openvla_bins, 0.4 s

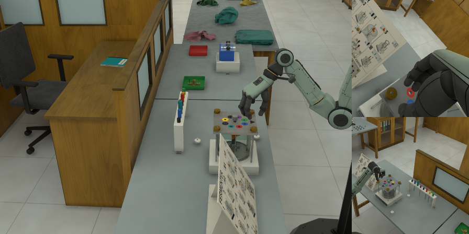R 335 -15 1777, 3 87 50, -95 17 -25, 37, tips 19 28 149, 31 84 150, 8 84 149, -13 49 80. Base. Camera 1151, -3 -87 -49

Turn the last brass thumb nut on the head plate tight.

127 145 119 126 84 104 82 128 128 128 128 128 128 128 128 128 128 128 128 128 128 128
